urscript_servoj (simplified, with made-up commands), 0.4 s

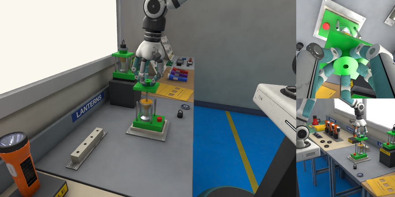R joints 4 19 105 -2 52 31, 587 -44 221, 6 -3 -100, 82 -56 7, 37, tips 0 -25 147, 24 -8 147, 15 21 146, -16 23 147, -25 -8 147. Torso joints 657. Camera 492 548 428, 13 -89 -43, -98 -17 5
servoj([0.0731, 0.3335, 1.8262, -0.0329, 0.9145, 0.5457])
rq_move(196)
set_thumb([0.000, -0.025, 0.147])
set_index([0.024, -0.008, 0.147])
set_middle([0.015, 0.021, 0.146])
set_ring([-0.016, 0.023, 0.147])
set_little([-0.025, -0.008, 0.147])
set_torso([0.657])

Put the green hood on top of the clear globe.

servoj([0.0657, 0.3448, 1.8314, -0.0381, 0.9075, 0.5565])
rq_move(220)
set_thumb([0.000, -0.018, 0.144])
set_index([0.016, -0.005, 0.143])
set_middle([0.011, 0.015, 0.143])
set_ring([-0.011, 0.015, 0.143])
set_little([-0.017, -0.005, 0.143])
